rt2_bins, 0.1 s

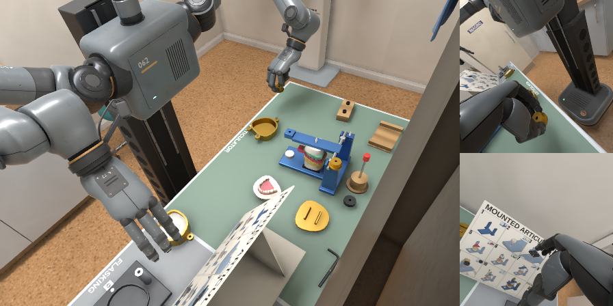R 468 -379 309, -1 0 -100, 98 -17 -1, 96, tips 17 -13 122, 29 106 123, 6 107 125, -18 107 121. L 325 298 95, -1 -3 -100, 26 97 -3, 18, tips 17 -28 123, 25 -61 124, 6 -63 125, -13 -40 58. Base. Camera 789 -471 766, -47 47 -75, 80 59 -14

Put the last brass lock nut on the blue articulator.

0 128 128 128 128 128 128 0 128 128 128 128 128 128 128 128 128 128 128 128 128 128 133 128 128 128 249 128 127 128 128 128 128 128 129 127 128 128 128 128 128 128
